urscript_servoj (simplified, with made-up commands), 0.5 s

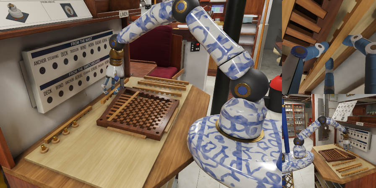R joints 21 42 17 81 -13 49 -5, 637 -97 73, 17 0 -98, 98 6 17, 35, tips 0 -9 146, 29 17 146, -29 18 148. Torso joints 549. Base. Camera 143 676 487, 37 -83 -43, -92 -39 -2
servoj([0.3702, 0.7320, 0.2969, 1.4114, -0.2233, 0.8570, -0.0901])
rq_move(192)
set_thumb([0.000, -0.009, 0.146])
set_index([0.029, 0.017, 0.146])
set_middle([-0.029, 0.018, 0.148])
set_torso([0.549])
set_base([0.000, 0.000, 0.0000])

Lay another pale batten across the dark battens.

servoj([0.3051, 0.4776, 0.3117, 1.8508, -0.2416, 0.7014, 0.1291])
rq_move(218)
set_thumb([0.000, 0.002, 0.140])
set_index([0.027, 0.010, 0.145])
set_middle([-0.026, 0.010, 0.146])
set_base([0.000, 0.000, -0.0001])
